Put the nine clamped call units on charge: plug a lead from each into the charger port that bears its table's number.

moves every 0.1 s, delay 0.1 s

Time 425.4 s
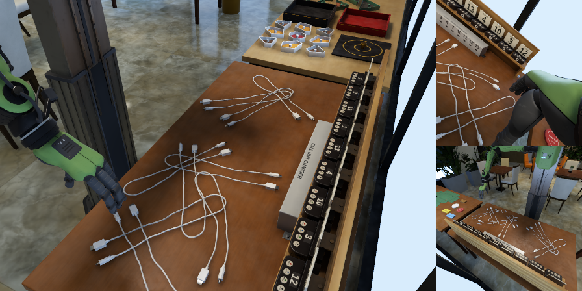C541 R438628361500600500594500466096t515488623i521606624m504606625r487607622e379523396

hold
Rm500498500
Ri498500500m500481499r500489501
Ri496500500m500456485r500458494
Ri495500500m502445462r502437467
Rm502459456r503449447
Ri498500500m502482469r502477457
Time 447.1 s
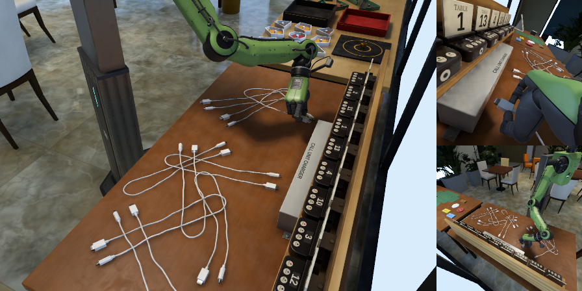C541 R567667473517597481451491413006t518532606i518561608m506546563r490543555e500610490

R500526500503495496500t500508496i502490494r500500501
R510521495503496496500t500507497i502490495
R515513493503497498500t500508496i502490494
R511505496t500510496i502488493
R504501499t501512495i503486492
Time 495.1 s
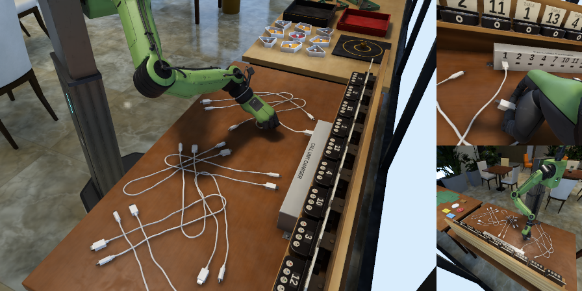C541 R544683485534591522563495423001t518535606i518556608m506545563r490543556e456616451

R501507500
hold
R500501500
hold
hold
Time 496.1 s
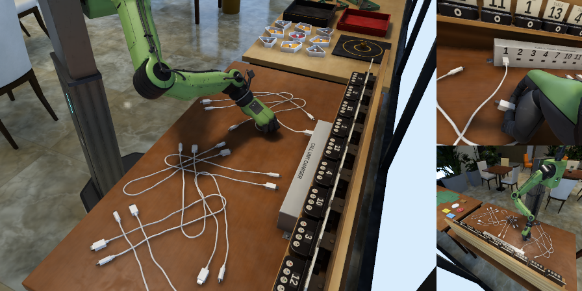C541 R544685485533591523563497423003t518533606i518558609m506545563r490543556e455618452

Rt500493500i499510499m500499503r500499502
R500500500500500500500t500494501m500500506r500499505
Rt499497500m500500506r500499505
Rt500499500m500500506r500499506
Rt500500499m500499505r500499505
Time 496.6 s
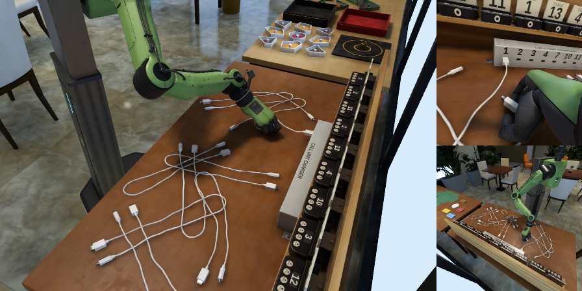C541 R544685485533591523563497423015t517526607i517568608m506544569r490542561e455618452

R500500501m500499504r500499504
Rm500500503
hold
R500500500
R500497500
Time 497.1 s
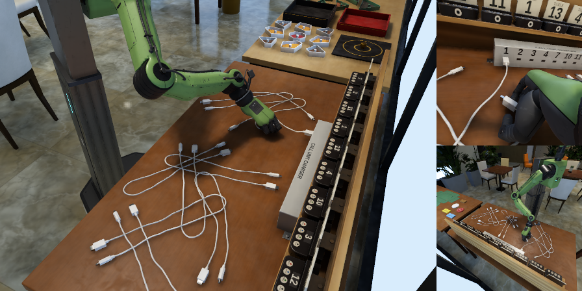C541 R544685485533591523563497423015t517526606i517568608m506544574r490540566e455618452

R500493500499500499500
R498486498499500498500
R494479495499500497500
R491476492499500497500
R490478491499500497500
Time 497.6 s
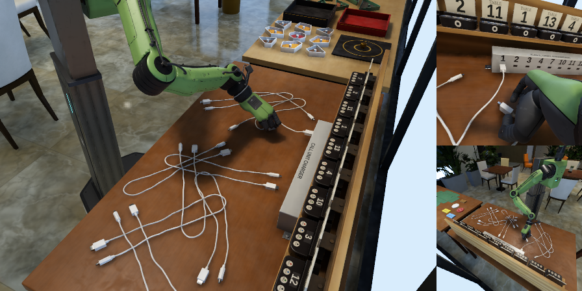C541 R544680484535591522563494422015t517526606i517568608m506544574r490540566e457612448

R492485494500499498500
hold
hold
hold
hold
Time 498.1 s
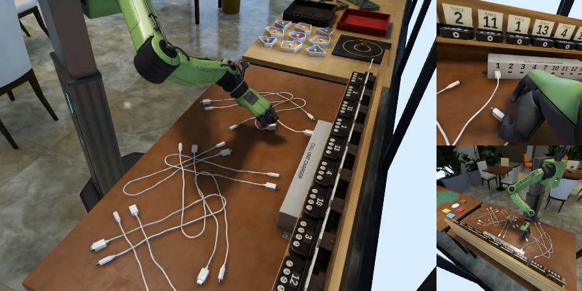C541 R541673481538590522563492423015t517526606i517568608m506544574r490540566e461599442

R499497499499507499500t500502500i500498500
R499494499498513499500t500504499i500496499m500500498r500500498
R499493500498516500500t500501500i500499500m499500500r500500501
R499493500498516500500r500500501
R499493500498516501500m500500501
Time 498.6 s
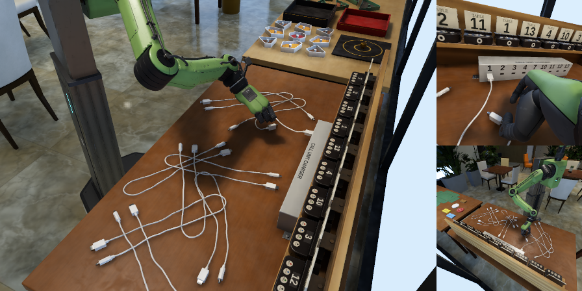C541 R540672481541590514551490415011t517529606i517565607m506544573r490540565e459606445

R499494499498515502500
R498497499499515503500
R498502499500514504500
R499508500501510503500
R500512499502504502500
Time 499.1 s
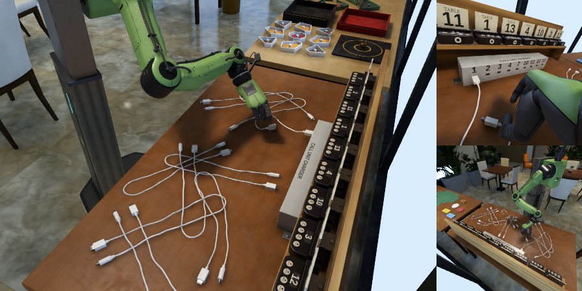C541 R539670480539592501525490404013t517527606i517567608m506544574r490540566e460618454

R500509499501501501500
hold
hold
hold
R507509503502499501500
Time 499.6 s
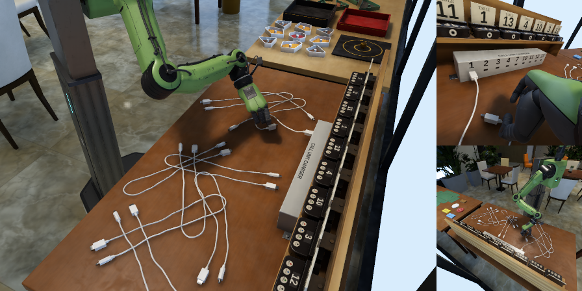C541 R539673480537593501523492403013t517527606i517567608m506544574r490540566e459621457

R514520506504499502500
R513524506505499503500
R508522504503499503500
R503517501502500502500
R500511500502500501500
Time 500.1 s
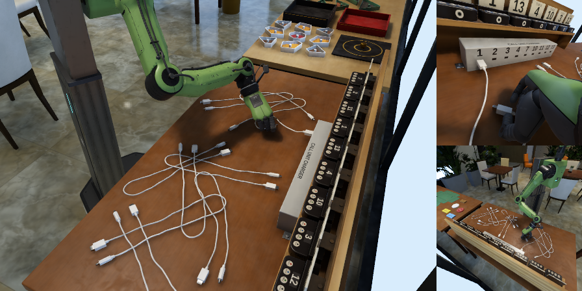C541 R544682482534594507524498403013t517527606i517567608m506544574r490540566e460627463

R499505500
hold
hold
hold
Rt500505500i500495500
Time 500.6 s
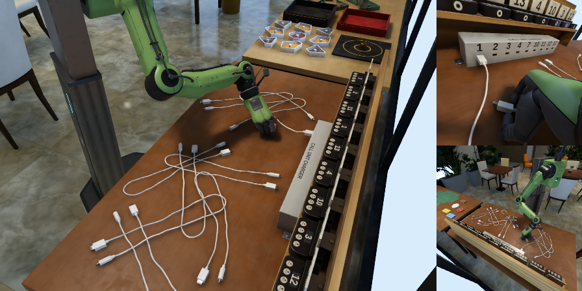C541 R544685482533594508524500403013t517527606i517567608m506544574r490540566e460628464

hold
Ri501495500
R500500500i501495500
Rt500501500i501495500
Rt500501500i500495500
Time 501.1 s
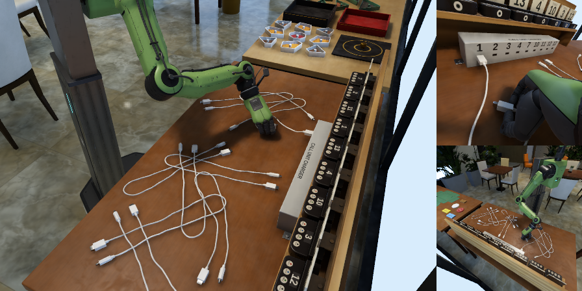C541 R544685482533594508524500403004t517532606i518560608m506544574r490540566e460628464

Rt500503500
Rt500504500
Rt500501499i500497498
Rt501506496i502492495m500500498r500500498
Rt502511493i503488492m500500497r500500497
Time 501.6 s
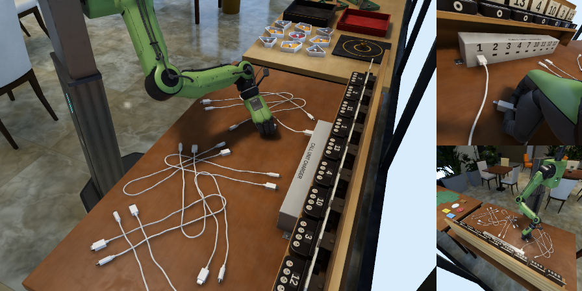C541 R544685482533594508524500403001t517534606i518557608m506544574r490540566e460628464

Rt501510495i502489494m500500497
Rm500500497r500500497
Rt501509496i502490495m500500497r500500497
Rt501508496i502491495m500500497
Ri502492496m500500497r500500497
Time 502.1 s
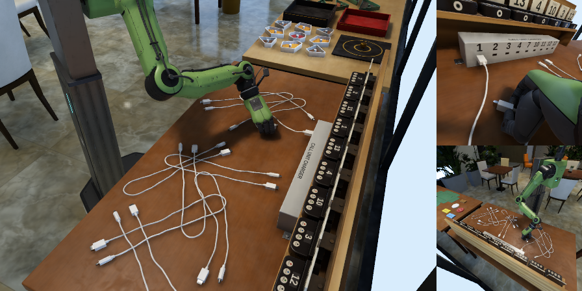C541 R544685482533594508524500403001t518534606i519556608m506544569r490541561e460628464

Rt500506497i501493496m500500497
Rm500500497r500501497
Rt500505498i500494497m500500497
Rr500501498
Ri501495497m500501498r500501498
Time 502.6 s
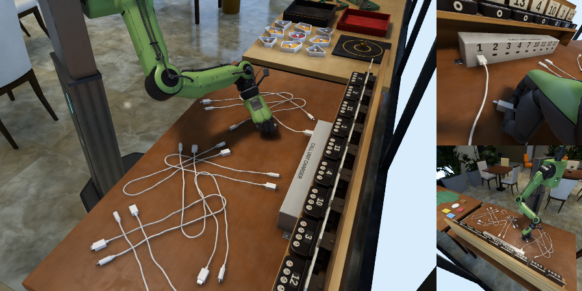C541 R544685482533594508524500403001t518534606i519556608m506544565r490541558e460628464

R500495500499500500500t500504498
R500487501498500499500r500501499
R498482504498496498500
R494481509497489499500
R491484513497484500500
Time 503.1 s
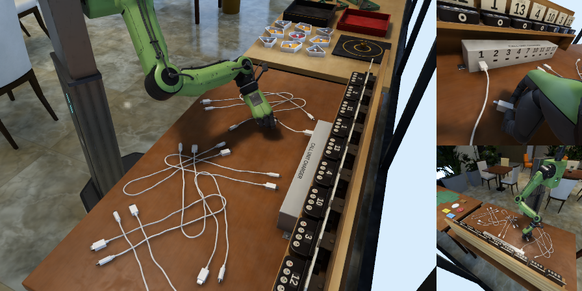C541 R544680483534594507528497404001t518534606i519556608m506545563r490543556e460626462

R489489517498482500500
R488493519499481500500
R487496520500481501500
R487498521500481501500
R486500522501481501500
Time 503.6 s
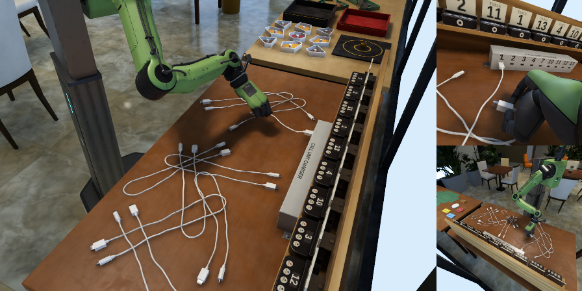C541 R537675493530594515558495419001t518534606i519556608m506545563r490543556e456620455

R485504523502481501500
R485507523503481501500
R487511520503485501500
R491516513503490501500
R495515506502495501500
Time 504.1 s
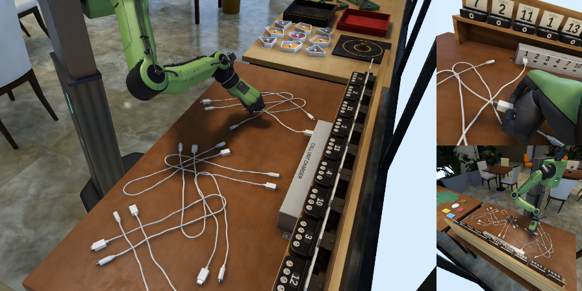C541 R531677503523594526579498439001t518534606i519556608m506545563r490543556e451619452

R498508502501498501500
R499502501
hold
hold
R500505500
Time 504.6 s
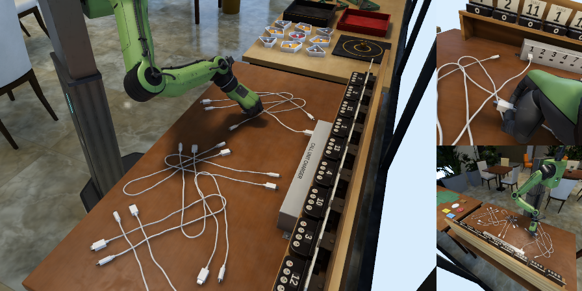C541 R530681505520594529582500443001t518534606i519556608m506545563r490543556e449621453

R500509500501500501500
R500509500
R500506500
R500503500
R500502500
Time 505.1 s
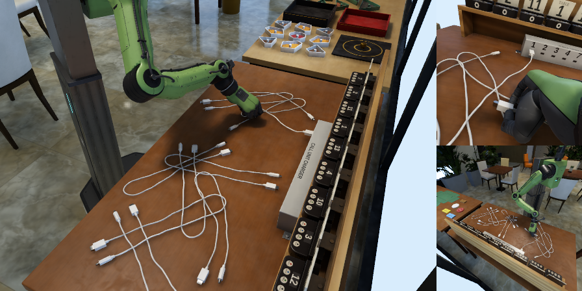C541 R530685505519594530582501443001t518534606i519556608m506545563r490543556e448623454

hold
hold
hold
Rt500502499i500497498
Rt500500501i500499500
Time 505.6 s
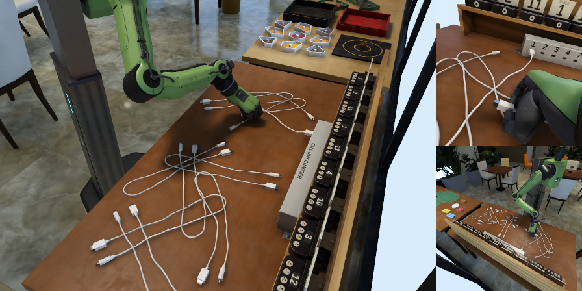C541 R530685505519594530582501443001t518534606i519556608m506545563r490543556e447623454

Rt500498500i500501500
Rt500496501i500503500
Rt500496501i499504500
Rt500493500i499510500m500499503r500499502
Rt500495500m500499506r500499505
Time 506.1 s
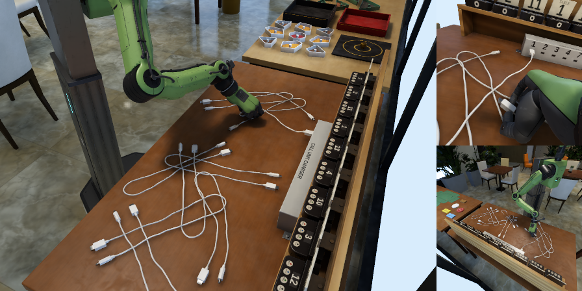C541 R530685505519594530582501443007t517530607i518560608m506545563r490543556e447623454

Rt500497499r500499505
Rm500500506r500499506
Rm500500506r500499505
Rr500499504
Rr500499503
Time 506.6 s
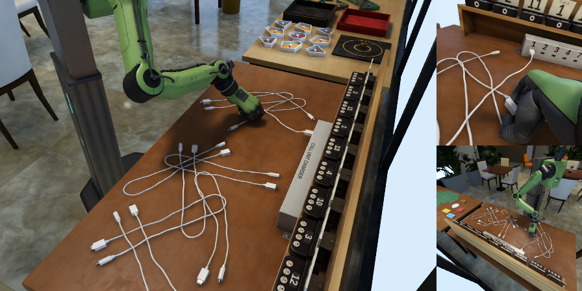C541 R530685505519594530582501443014t517526606i517568608m507543571r490541564e447623454

Rm500500503
Rr500500501
R500498500m499501504
R500494500
R499487498499500499500
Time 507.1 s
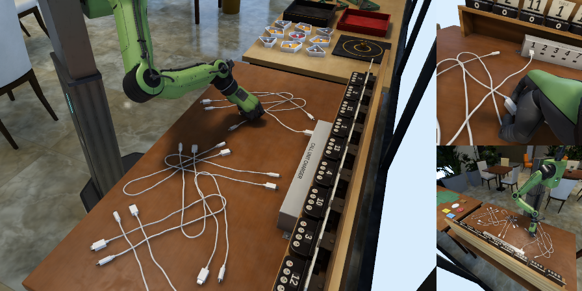C541 R530684505520594530582501443014t518526606i517568608m506543575r490540566e448623454

R496480493499500498500m500500499
R494476490500500497500
R493478489
R494485492500500499500
hold
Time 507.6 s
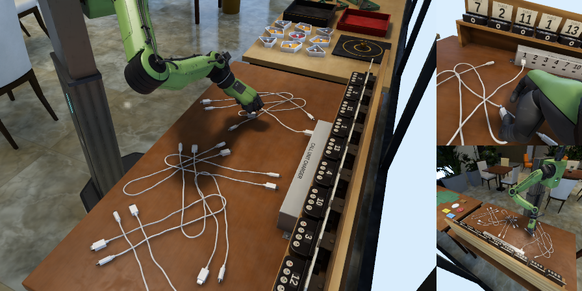C541 R528675501523593529582498442015t517526606i517568608m506544575r490540566e453609445

R499498500
R499500500
hold
R500497500499500500500t500501500i500499499
R501491501497501499500
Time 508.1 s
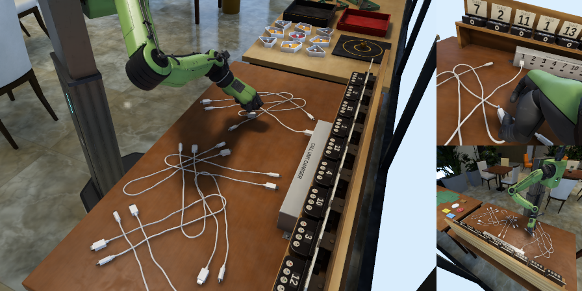C541 R527673500523593529582497442015t517526606i517568608m506544575r490540566e455605443

R501493501496501500500i500499500
R500504501498501501500
R500510500
R500506500501500501500
hold
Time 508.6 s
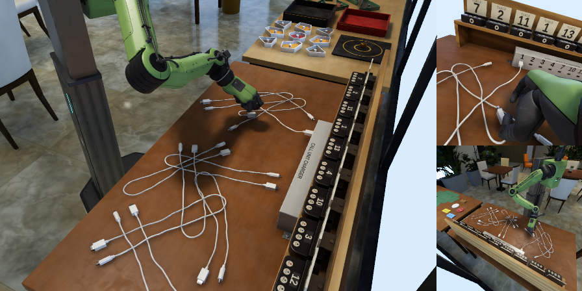C541 R527673500523594525581496441013t518527606i517567608m506544575r490540566e454608445

hold
R500500500500500500500
R499499501501504500500
R497496502502511500500
R496494504503516501500
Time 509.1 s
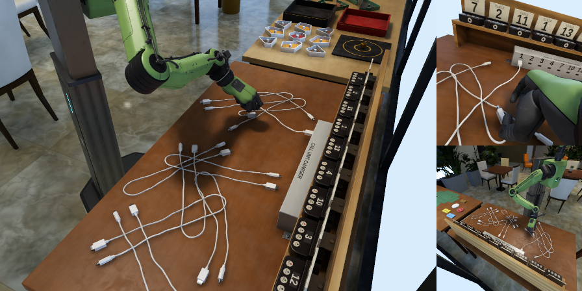C541 R527673500524594526579497438013t518527606i517567608m506544575r490540566e453609445

R495494505503518501500
R495494505503518502500
R495494504503518502500
R495495504502517503500
R495496504502517504500
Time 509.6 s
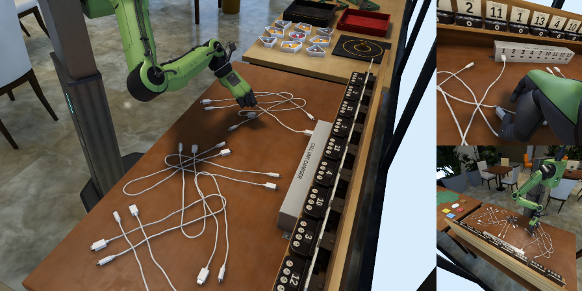C541 R524670502529593522555503417013t518527606i517567608m506544575r490540566e451621453

R495497505502517504500
R495500504502517505500
R496506503502515505500
R498512502502510504500
R499512501501505503500
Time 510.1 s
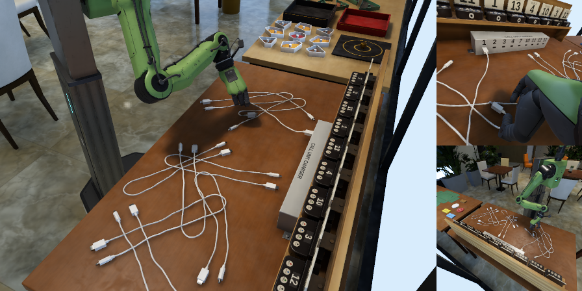C541 R522671504527595518529510405013t518527606i517567608m506544575r490540566e451631465

hold
hold
R500500500500500500500
hold
R506505498
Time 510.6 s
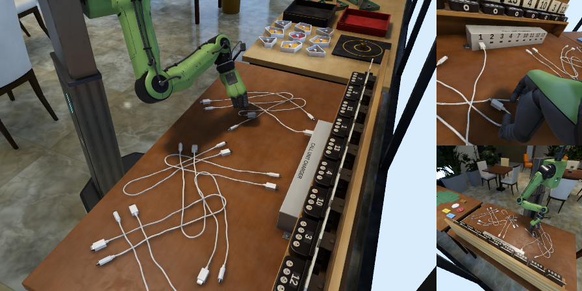C541 R522673504525595518526511404013t518527606i517567608m506544575r490540566e451633468

R516512495
R519518494
R513520497501500500500
R505515500502500501500
R501508504
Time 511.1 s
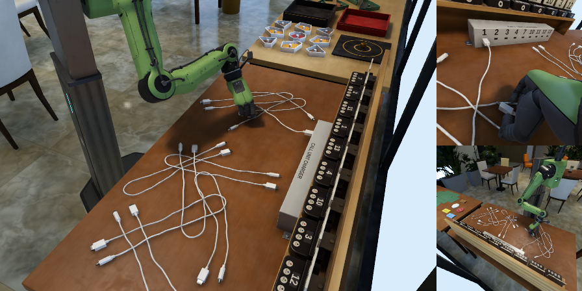C541 R528680502525595518526512404013t518527606i517567608m506544575r490540566e453634470

R499502506501499501500
R499499507501499501500
R499498508502500500500
R499498508502500500500
R497496506
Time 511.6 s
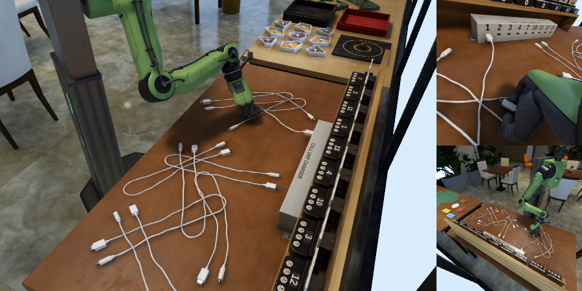C541 R528682506524595521526515405013t518527606i517567608m506544575r490540566e453636472

R493492502
R489486497498500499500
R485479492497501498500
R486480492497501498500
hold
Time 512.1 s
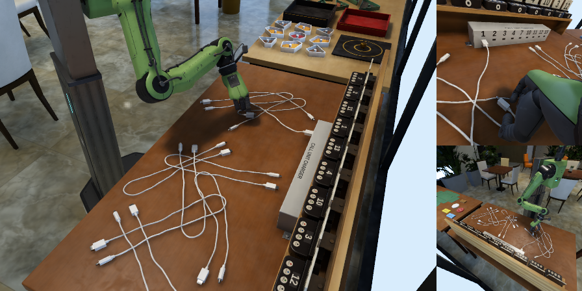C541 R524676505525595520526513404013t518527606i517567608m506544575r490540566e451634469

hold
hold
hold
R499492495498502499500i500498499
R498484491497504497500t500504499i501495498m500500498r500500498
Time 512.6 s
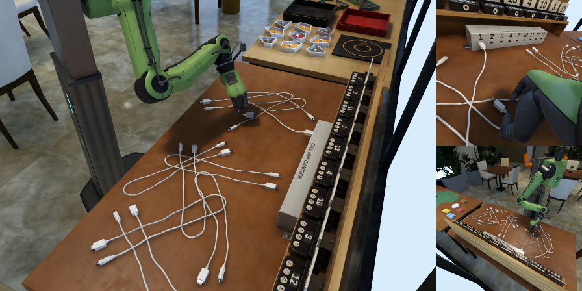C541 R522673504526595518526511404013t518527606i517567608m506544575r490540566e451633468

R499481489497504496500t500501500i500498499m500500499r500500499
R499483490497504497500t500504499i500496499m500500498r500500498
R499490493498503498500t500499500i500500501m500500501r500500501
Rt500503499i500497499m500500499r500500499
Rt500499501i500502501m500500502r500500502
